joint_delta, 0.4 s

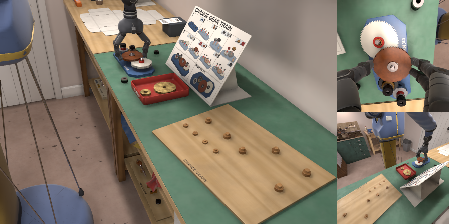R joints 98 -4 -118 105 -60 1 21, 561 207 920, -1 1 -100, -100 7 1, 92, tips 0 -59 177, 15 54 178, -15 55 178. Torso joints 819. Base. Camera 317 -1288 1571, 23 81 -54, 96 -27 1

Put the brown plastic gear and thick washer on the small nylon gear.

R498500499499501497499485t500515499i500488499m500488499 B500500500
